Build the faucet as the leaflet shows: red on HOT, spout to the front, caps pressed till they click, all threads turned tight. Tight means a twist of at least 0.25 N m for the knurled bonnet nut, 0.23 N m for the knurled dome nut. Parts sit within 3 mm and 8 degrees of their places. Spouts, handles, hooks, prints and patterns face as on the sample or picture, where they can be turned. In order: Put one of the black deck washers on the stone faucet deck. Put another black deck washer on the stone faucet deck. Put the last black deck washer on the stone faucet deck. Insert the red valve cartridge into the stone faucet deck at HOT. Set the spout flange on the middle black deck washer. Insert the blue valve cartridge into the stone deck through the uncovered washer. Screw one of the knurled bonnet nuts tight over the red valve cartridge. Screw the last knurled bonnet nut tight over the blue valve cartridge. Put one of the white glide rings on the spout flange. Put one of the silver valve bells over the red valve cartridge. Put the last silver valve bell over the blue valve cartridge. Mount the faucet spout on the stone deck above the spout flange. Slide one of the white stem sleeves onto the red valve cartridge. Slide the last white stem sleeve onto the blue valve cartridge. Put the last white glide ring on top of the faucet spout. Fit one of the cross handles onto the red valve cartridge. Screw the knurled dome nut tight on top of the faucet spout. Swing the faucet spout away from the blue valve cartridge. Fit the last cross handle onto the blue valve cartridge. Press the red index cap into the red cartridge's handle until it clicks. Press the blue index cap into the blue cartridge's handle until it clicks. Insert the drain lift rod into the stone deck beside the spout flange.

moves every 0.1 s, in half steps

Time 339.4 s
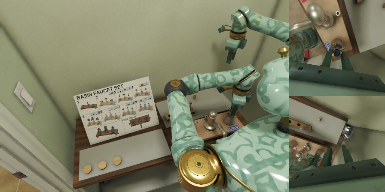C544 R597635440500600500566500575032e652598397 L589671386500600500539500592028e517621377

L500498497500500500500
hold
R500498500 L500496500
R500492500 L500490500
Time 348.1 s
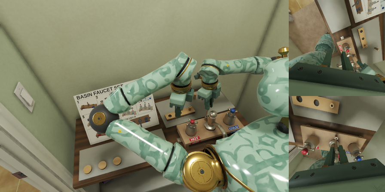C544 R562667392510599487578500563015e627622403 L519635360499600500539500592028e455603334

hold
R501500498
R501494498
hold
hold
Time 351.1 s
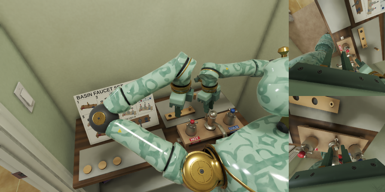C544 R562670392510599488578500563026e628625403 L519635360499600500539500592028e455603334

R500474500
R503478500
R507474501503500503500
R513458503506500505540
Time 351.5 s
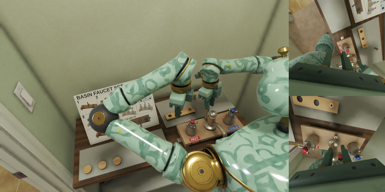C544 R563665392509599488578500563026e629621403 L519635360499600500539500592028e455603334

R520434504510502506540
R523420504512500508539
R526416504512500510500
R521430503509500508500
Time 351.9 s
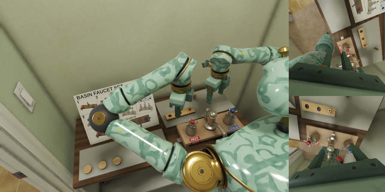C544 R568649393502600497578500562080e635611402 L519635360500600500539500592028e455603334

R514452502507500504500
R507472501
R503486500502500501500
hold
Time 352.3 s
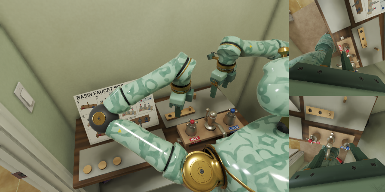C544 R570642393500600500578500562080e638607401 L519635360500600500539500592028e455603334

hold
R500500500
hold
hold
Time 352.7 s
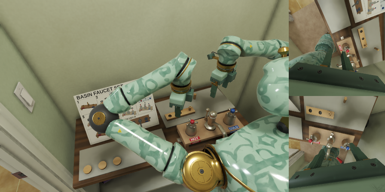C544 R570642393500600500578500562080e638607401 L519635360499600500539500592028e455603334

hold
hold
hold
hold
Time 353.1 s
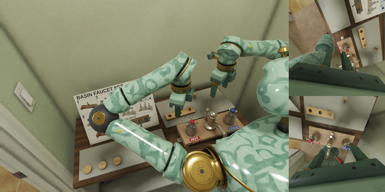C544 R570642393500600500578500562080e638607401 L519635360499600500539500592028e455603334

hold
R501498498
done
